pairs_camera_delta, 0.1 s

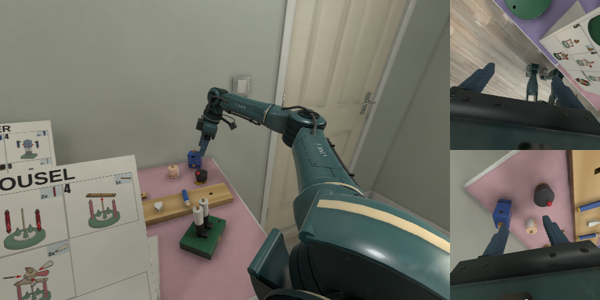R -93 -8 673, -34 83 44, 13 51 -85, 66. L -504 149 -25, 0 91 42, 62 -33 71, 110. Base. Head -52 25. Camera 403, 0 -91 -42

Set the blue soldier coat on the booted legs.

R: position x=-6 y=-7 z=+31 rotation rx=-2.5 ry=+6.6 rz=+5.7 | L: position x=+0 y=+0 z=+0
